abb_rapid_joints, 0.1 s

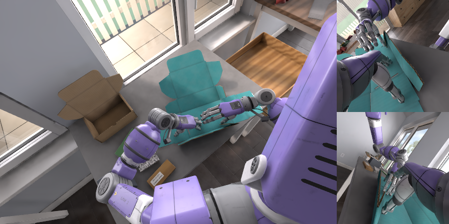R joints 43 36 -28 108 106 -60 -69, 396 -19 67, 1 63 -78, 2 78 63, 96, tips 15 -11 123, 21 104 125, 4 106 125, -13 107 122. L joints 62 48 -47 116 76 -70 -39, 401 105 19, 2 4 -100, -4 100 4, 96, tips 15 12 123, 21 -106 124, 4 -106 125, -13 -107 122. Torso joints 387. Base. Camera 129 151 795, 46 2 -89, -23 -96 -14
T_ROB_R: MoveAbsJ [42.6,36.2,-27.6,108.4,105.5,-60.2,-68.6], vmax, fine, tool0;
T_ROB_R: g_MoveTo 96.0;
T_ROB_R: Set_thumb [15.1,-11.2,122.9];
T_ROB_R: Set_index [20.7,104.4,124.6];
T_ROB_R: Set_middle [4.0,106.3,125.3];
T_ROB_R: Set_ring [-12.6,106.7,121.9];
T_ROB_L: MoveAbsJ [61.6,47.9,-47.2,115.9,76.2,-70.5,-38.8], vmax, fine, tool0;
T_ROB_L: g_MoveTo 96.0;
T_ROB_L: Set_thumb [15.0,12.2,123.0];
T_ROB_L: Set_index [21.1,-106.0,124.1];
T_ROB_L: Set_middle [4.1,-106.5,125.2];
T_ROB_L: Set_ring [-12.5,-106.9,121.6];
Set_torso [387.4];
Set_base [0.0,0.0,0.0];

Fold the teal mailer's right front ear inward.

T_ROB_R: MoveAbsJ [44.4,36.6,-26.6,106.7,107.2,-62.0,-68.7], vmax, fine, tool0;
T_ROB_R: Set_thumb [16.6,-11.2,122.9];
T_ROB_R: Set_index [20.8,106.2,123.9];
T_ROB_R: Set_middle [4.1,106.6,125.2];
T_ROB_R: Set_ring [-12.5,106.9,121.8];
T_ROB_L: MoveAbsJ [62.2,47.0,-48.8,115.0,74.1,-72.3,-37.7], vmax, fine, tool0;
T_ROB_L: Set_thumb [15.0,12.0,123.1];
T_ROB_L: Set_index [21.1,-105.6,124.2];
T_ROB_L: Set_middle [3.6,-100.3,128.1];
T_ROB_L: Set_ring [-12.6,-106.9,121.5];
